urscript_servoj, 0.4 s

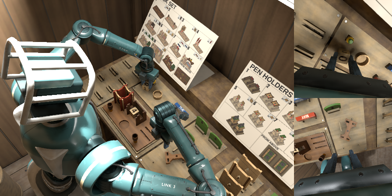R joints 83 57 -75 135 94 -99 -97, 320 -196 160, 0 0 -100, -11 -99 0, 39. L joints 98 23 -120 77 -75 66 64, 533 136 42, -1 0 -100, 25 -97 0, 33. Torso joints 370. Base. Camera -95 -573 1191, 40 45 -80, 74 -67 -1
servoj([1.4561, 1.0018, -1.3142, 2.3490, 1.6354, -1.7269, -1.6863]) # right
rq_move(165) # right
servoj([1.7191, 0.3954, -2.1022, 1.3519, -1.3073, 1.1522, 1.1172]) # left
rq_move(179) # left
set_torso([0.370])
set_base([0.000, 0.000, 0.0000])

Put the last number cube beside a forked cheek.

servoj([1.8667, 0.4567, -2.0191, 1.5675, -1.2876, 1.2725, 0.8705]) # left
rq_move(252) # left
